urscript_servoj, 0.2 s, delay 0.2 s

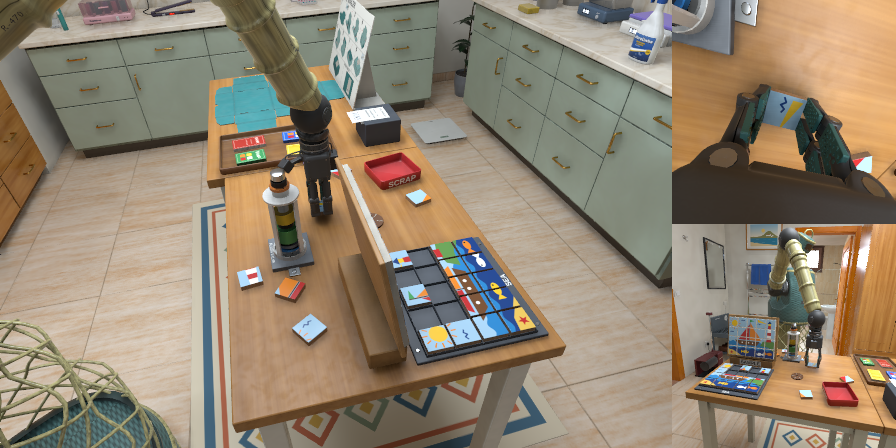R joints 124 9 6 95 -20 -30 50, 787 -253 36, 0 0 -100, 60 80 0, 45. Torso joints 662. Base. Camera 238 -891 653, 53 57 -63, 70 -71 -6
servoj([2.1598, 0.1630, 0.1029, 1.6575, -0.3519, -0.5260, 0.8662])
rq_move(152)
set_torso([0.662])
set_base([0.000, 0.000, 0.0000])

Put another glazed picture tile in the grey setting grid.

servoj([2.1766, 0.2571, 0.1286, 1.5737, -0.4249, -0.6469, 0.6532])
rq_move(186)
set_base([0.000, 0.000, 0.0001])
